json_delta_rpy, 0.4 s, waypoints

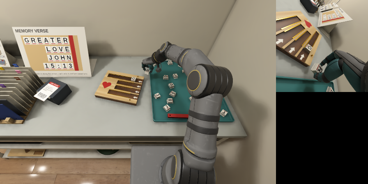R 602 100 80, 12 -8 -99, 51 86 -1, 12, tips 13 20 104, 14 53 106, 6 37 54. Base. Head 0 53. Camera 14 159 632, 61 0 -79, 0 -100 0

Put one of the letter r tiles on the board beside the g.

{"arm": {"position": {"x": -42.3, "y": 43.1, "z": -13.3}, "rotation": {"roll": 1.6, "pitch": 2.5, "yaw": 16.2}, "grip": 0.00, "thumb": {"thumb_x": 1.0, "thumb_y": 13.4, "thumb_z": -3.8}, "index": {"index_x": 1.2, "index_y": -12.3, "index_z": -4.1}, "middle": {"middle_x": 0.0, "middle_y": 1.0, "middle_z": -1.0}}}
